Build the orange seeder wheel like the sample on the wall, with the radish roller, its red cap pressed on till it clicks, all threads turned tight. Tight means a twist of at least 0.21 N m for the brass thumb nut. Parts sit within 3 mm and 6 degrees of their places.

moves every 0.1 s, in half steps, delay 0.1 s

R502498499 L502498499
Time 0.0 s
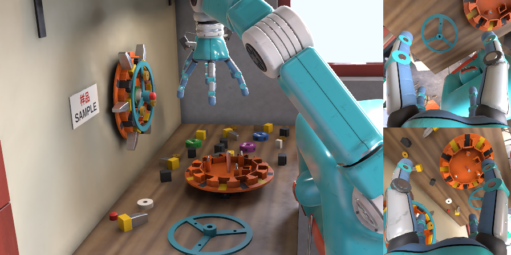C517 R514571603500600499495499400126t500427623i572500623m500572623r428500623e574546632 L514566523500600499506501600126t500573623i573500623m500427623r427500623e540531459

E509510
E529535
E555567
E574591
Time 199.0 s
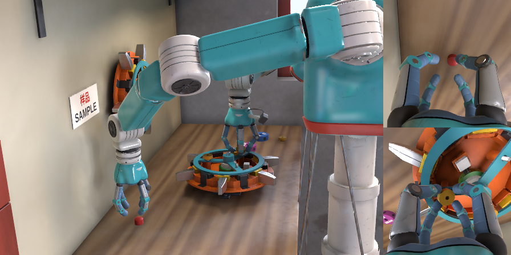C517 R534625594500600500401500483030t500478622i522500623m500522622r479500622e561569661 L461639532500600500568500574041t500527623i526500623m500473623r473500623e499544486

R500498500500386500500
R500498500500386500500e474456502
R502498500500388502500
R502496500500388502500t500502500
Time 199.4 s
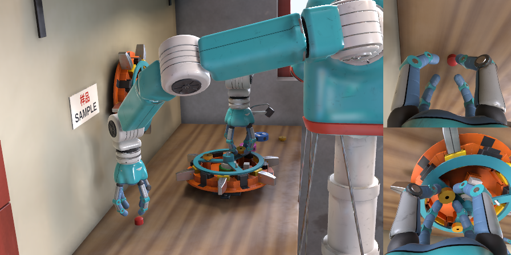C517 R534625594500600500438500421030t500478622i522500623m500522622r479500622e557562662 L461639532500600500568500574041t500527623i526500623m500473623r473500623e499544486

R502496500500386500500
R502498500500386500500t500501500
R502498500500388500500
R502498500500388502500t500499500
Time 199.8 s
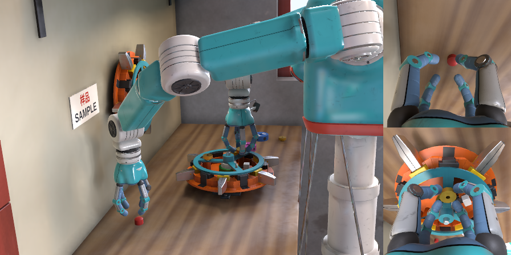C517 R534625594500600500518500402029t500480622i522500623m500522622r479500622e553554661 L461639532500600500568500574041t500527623i526500623m500473623r473500623e499544486

R502498500500386502500
R502496501500386500500
R502496500500388500500r499500500
R502498500498388500500t500499501r498500501
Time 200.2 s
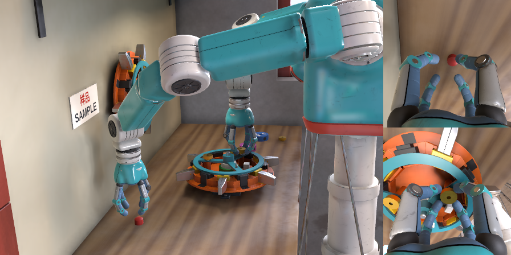C517 R534625594500600500585500448030t500479622i523500623m500522622r479500622e550548660 L461639532500600500568500574041t500527623i526500623m500473623r473500623e499544486

R502498500500386500500m500501501
R502498501500386502500
R502498500499388502500t500499500
R502498500498388500500t500504500i496500500m500496500r504500500
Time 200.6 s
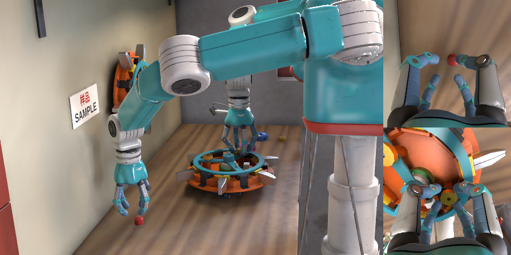C517 R534625594500600500596500529032t500478623i523500623m500523623r478500623e547541658 L461639532500600500568500574041t500527623i526500623m500473623r473500623e499544486

R502496500500386500500t500505500m500495500
R502496500500394502500t500505500i496500500m500495500r505500500
R502498500500430502500t500505500i495500500m500499500r505500500
R502498501500468500500t500505500i495500500r499500500
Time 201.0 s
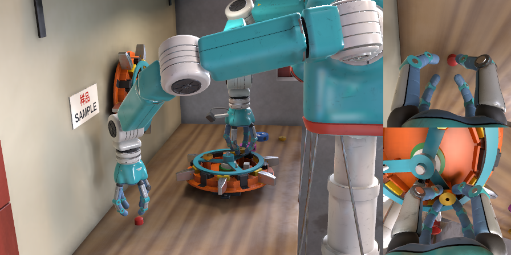C517 R534625594500600500539500592025t500483623i519500623m500521624r481500623e544534655 L461639531500600500568500574041t500527623i526500623m500473623r473500623e499544486

R500498502t500501499i499500499m500496498r502500499
Rt500505497i493500496m500489496r509500496
Rt500510494i487500493m500483492r517500492
Rm500484493
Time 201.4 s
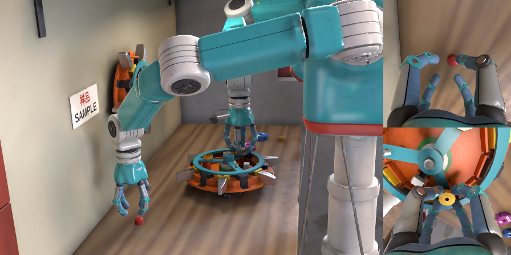C517 R534625594500600500531500595023t500483623i517500623m500519623r481500623e544534655 L461639532500600500568500574041t500527623i526500623m500473623r473500623e499544486

R502496500500508500500t500512494i485500493m500482492r518500491
R502496500500548500500
R502496500500592500500
R502496500500614500500i486500493
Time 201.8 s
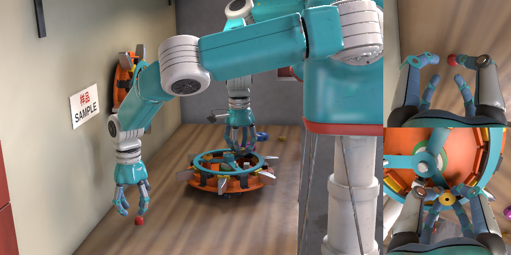C517 R534625594500600500554500584021t500484623i517500622m500519623r482500623e544535655 L461639532500600500568500574041t500527623i526500623m500473623r473500623e499544486

R501496498500618500500
R501496498500618500500
R501496496500618500500
R501496496500618500500
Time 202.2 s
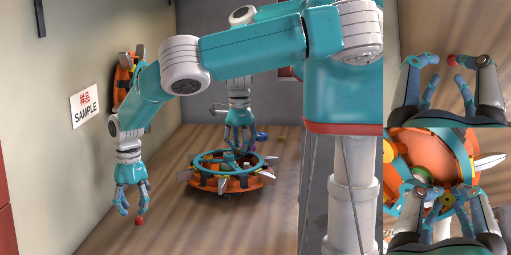C517 R534625595500600500600500502021t500484623i517500622m500519623r482500623e548544659 L461639532500600500568500574041t500527623i526500623m500473623r473500623e499544486

R501496496500618500500
R499496494500618500500
R499496494500618500500e511528501
R499496494498618500500
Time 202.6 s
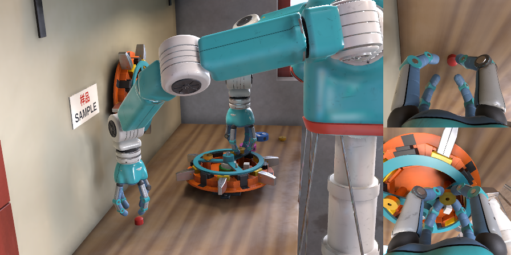C517 R534626595500600501573500432021t500484623i517500623m500519623r483500623e551549661 L461639532500600500568500574041t500527623i526500623m500473623r473500623e499544486

R499496494498618500500
R498496492500618500500i484500492r515500493
R496496493500618500500
R496496493498618500500
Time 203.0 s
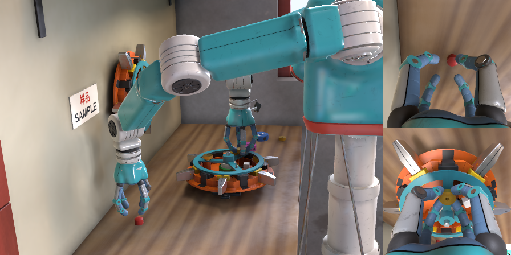C517 R534626595501600501495501400021t500484623i517500623m500518623r483500623e554556662 L461639532500600500568500574041t500527623i526500623m500473623r473500623e499544486

R496496493499618502500
R494496493500618502500m500485492
R494496493500618500500e517536494
R495496495498618500500e517532494
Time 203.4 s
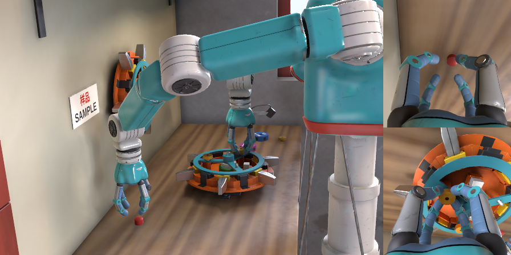C517 R535626595501600501420501440021t500483623i517500622m500517623r482500623e559564661 L461639532500600500568500574041t500527623i526500623m500473623r473500623e499544486

R495496495499618502500
R495496495499618502500i485499493m500486493r516499492
R495496495498618500500i486499493r516499492
R495496495498620500500i486499493r517499492
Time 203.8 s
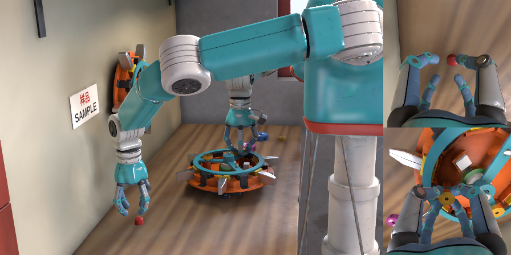C517 R535626595501600500406501534021t500483623i516500622m500517623r482500623e565575660 L461639532500600500568500574041t500527623i526500623m500473623r473500623e499544486

R495496495500620502500i486498493r517498492
R495496495500618502500i486498493r517498491e523540478
R495494495498610500500t500510495i490499495m500489495r513499494
R495494495498574500500t500503498i496500498m500496498r505500498
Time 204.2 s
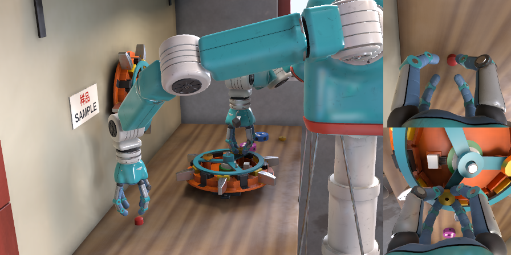C517 R535626595501600501456500590021t500484623i516500622m500518623r482500623e569582657 L461639532500600500568500574041t500527623i526500623m500473623r473500623e499544486

R495496495500524502500t500499500i501500500m500500499r499500500
R495496495500460502500t500497500i502500500m500501500r498500500
R497496497499408502500t500496500i504500500m500502500r498500500
R500496498499384502500t500495500i505500500m500503500r498500499
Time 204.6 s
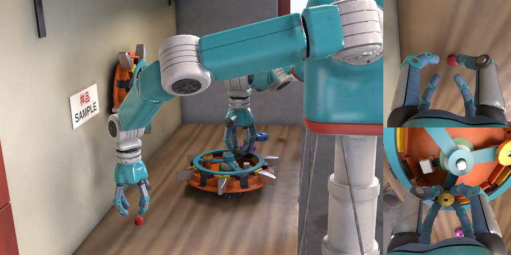C517 R534626594501600500457500590025t500482623i517500622m500520623r477500624e571584655 L461639531500600500568500574041t500527623i526500623m500473623r473500623e499544486

R500496500500378502500
R502498500500378502500i502500500m500502500
R504498499500380500500
R502498500500380500500
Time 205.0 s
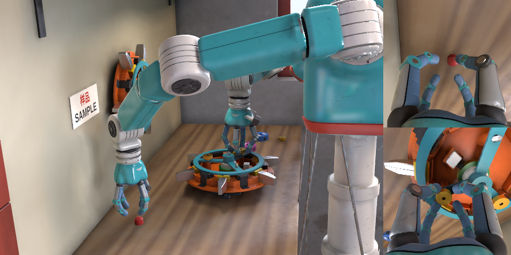C517 R534626594500600500403500523032t500477623i521500622m500523623r476500623e565575659 L461639532500600500568500574041t500527623i526500623m500473623r473500623e499544486

R502498500500380502500e471454509
R502498501500382502500
R502496500500382500500
R502496500500380500500
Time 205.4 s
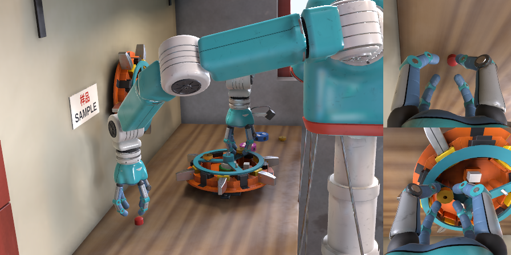C517 R534626594500600500421500439033t500476623i521500622m500523623r476500623e559565661 L461639532500600500568500574041t500527623i526500623m500473623r473500623e499544486

R502498500500380502500
R502498500500380502500
R502498500500380500500
R502498501500382500500
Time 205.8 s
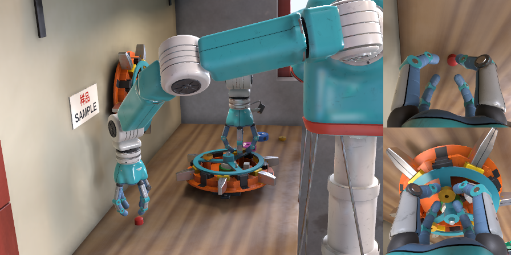C517 R534626594500600500498500400033t500477623i522500622m500523623r476500623e555557662 L461639532500600500568500574041t500527623i526500623m500473623r473500623e499544486

R502498501500382502500
R502496501500380502500
R502496500500380502500
R502498500500382500500
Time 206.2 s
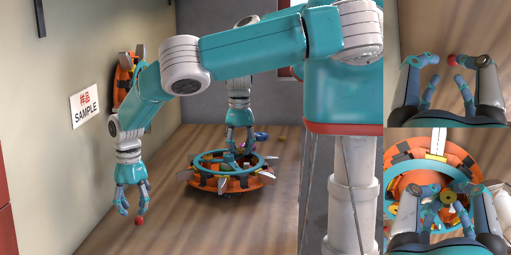C517 R534625594500600500583500444033t500477623i522500622m500523623r476500623e550548660 L461639532500600500568500574041t500527623i526500623m500473623r473500623e499544486

R502498500500382500500r501500500
R502498500500380500500i500500501
R502498500500380502500
R502498500499380502500i501500500
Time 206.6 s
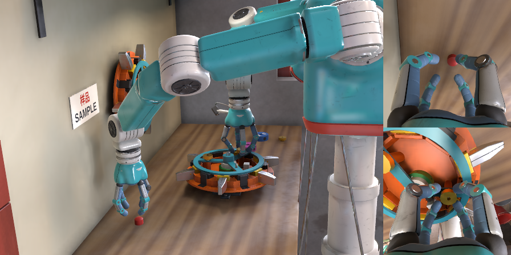C517 R534626594500600500598500518033t500477623i522500623m500523623r477500623e547543658 L461639532500600500568500574041t500527623i526500623m500473623r473500623e499544486

R502496500498380500500t500504500i496500500m500495500r504500500
R502496501500382500500t500505500i495500500r505500500
R502498501500388502500t500505500m500494500r505500500
R502498500500426500500t500505500i495500500r505500500
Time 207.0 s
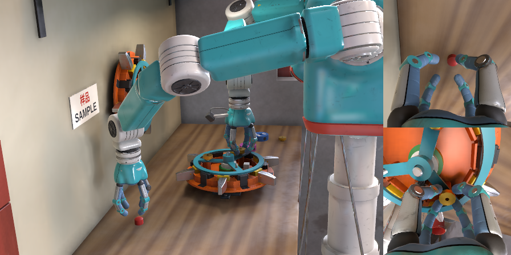C517 R534626594500600500549500587026t500481623i519500623m500520624r480500623e544536656 L461639532500600500568500574041t500527623i526500623m500473623r473500623e499544486

R500496500500468500500t500505500i499500500m500499499r501500500
R500498500t500503499i495500498m500493497r506500498
R502498500500498500500t500506496i489500494m500486493r512500494
Rt500510493i483500491m500480490r518500490
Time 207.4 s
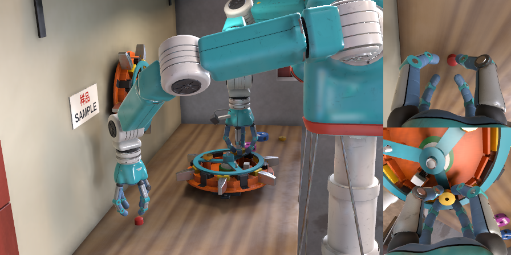C517 R534626594500600500527500596023t500483624i518500623m500520624r481500624e543534654 L461639532500600500568500574041t500527623i526500623m500473623r473500623e499544486

Rt500511494
R500496500500508500500m500482492r517500492
R500496500500548500500t500510495
R500496498500594500500
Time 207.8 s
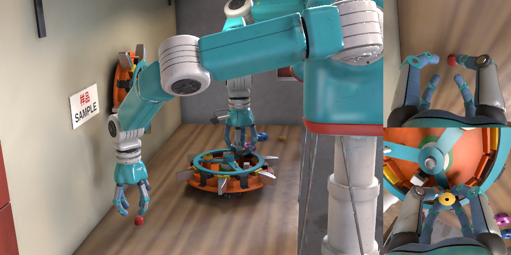C517 R534626594501600500532500595021t500483622i516500623m500518623r482500623e543534654 L461639532500600500568500574041t500527623i526500623m500473623r473500623e499544486

R500496498500614500500
R500496498500618500500
R501496498500618500500
R501496496500618500500
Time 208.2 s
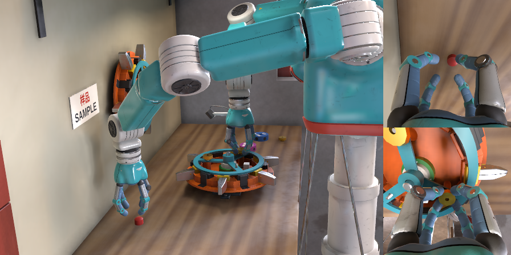C517 R534626594501600500592500539021t500484622i517500623m500518624r482500623e546540658 L461639532500600500568500574041t500527623i526500623m500473623r473500623e499544486

R499496496500618500500
R499496496500618500500
R499496494500618500500
R499496494500618500500e511526503
